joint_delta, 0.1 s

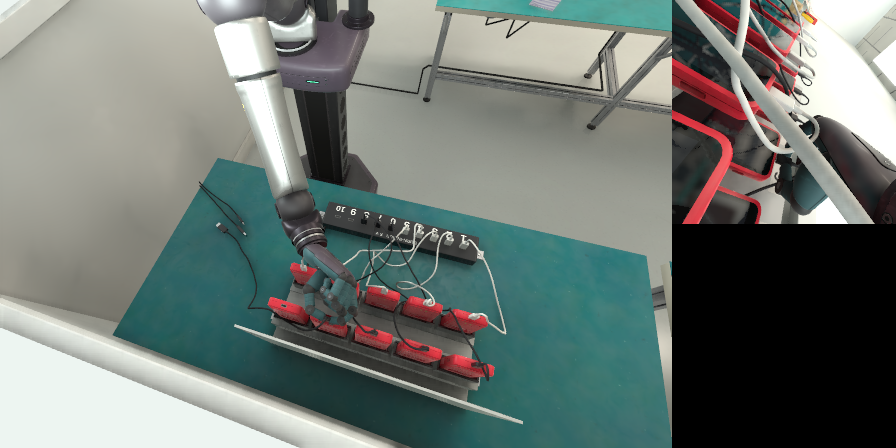R joints -13 62 10 85 -26 -55 -78, 730 302 207, 99 5 -9, -4 100 9, 0, tips 15 36 105, 19 57 108, 7 45 63, -10 43 56, -22 42 50. Torso joints 743. Base. Camera 796 372 754, -42 -18 -89, -28 96 -6

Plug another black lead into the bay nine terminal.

R504507502500497490506501t505517490i504482489m500499500r500500500l500500500 B500500500
